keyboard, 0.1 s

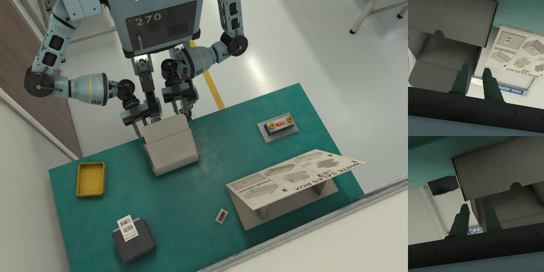R -194 1150 460, 42 16 -89, 91 -4 42, 26. L -48 1126 548, 29 5 -96, 96 1 29, 26. Base. Camera 1242, 3 93 37, 100 -3 0

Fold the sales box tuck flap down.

R> f8 w6 i2 q3 j2 L> a3 r6 w12 e4 l2
